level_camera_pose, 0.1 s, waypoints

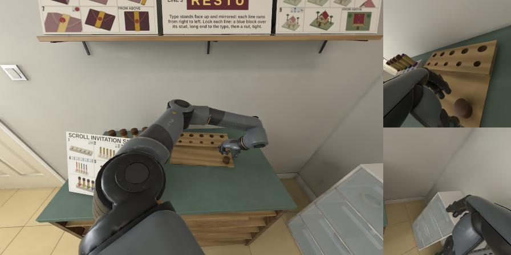R 514 204 55, 0 100 0, 79 0 61, 96, tips 17 -13 122, 29 106 123, 6 107 125, -18 107 121. L 206 552 481, -1 100 0, 75 1 -66, 47, tips 17 -15 123, 26 -78 125, 6 -79 124, -13 -40 66. Base. Head 52 37. Camera 634, 0 60 80, 100 0 0
R629551264500600500579500561096t500500500i500500500m500500500r500500500 L552638370499600500575501434047t500500500i500500500m500500500r500500500 B500500500 E500500

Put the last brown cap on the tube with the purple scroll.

R628551264 L551639370500600499575499434047t500501500m500499500r500499499 B501500500 E497500
